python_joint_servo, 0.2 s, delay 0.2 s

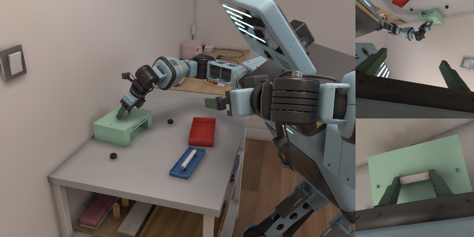R joints 110 76 -73 108 -126 85 74, 551 -519 97, 42 -39 -82, -68 -73 0, 59. L joints 26 127 24 112 17 60 101, 408 172 406, 0 -94 -34, 100 0 -1, 110. Torso joints 306. Base. Camera 730 785 683, -27 -86 -43, -95 30 0
right.servo_j([1.913, 1.331, -1.266, 1.880, -2.192, 1.483, 1.293])
right.gripper.move(0.059)
left.servo_j([0.461, 2.221, 0.424, 1.949, 0.298, 1.045, 1.759])
left.gripper.move(0.110)
torso.move(0.306)
base.move(0.000, 0.000, 0.000)

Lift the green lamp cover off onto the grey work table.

right.servo_j([1.939, 1.338, -1.240, 1.883, -2.167, 1.519, 1.264])
right.gripper.move(0.049)
left.servo_j([0.463, 2.219, 0.423, 1.950, 0.297, 1.045, 1.760])
